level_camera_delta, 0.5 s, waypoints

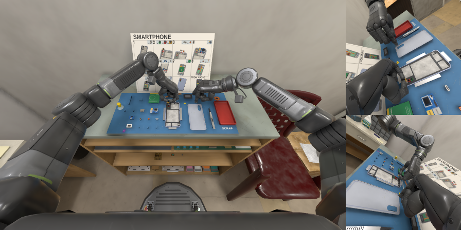R 117 429 415, -33 94 9, -91 -34 24, 0, tips 21 45 80, 17 48 125, 6 44 75, -10 40 66, -23 39 60. L -23 460 436, -13 98 -13, -99 -14 -8, 0, tips 17 -35 106, 19 -55 108, 6 -45 65, -10 -41 59, -22 -41 53. Base. Head 0 50. Camera 495, 0 79 61, 100 0 0

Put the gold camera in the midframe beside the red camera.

R499500500t500500500i500500501m500499501r500500500l500500500 L501518502501500500500t501496498i501503498m500500500r500500500l500500500 B500500500 E499499
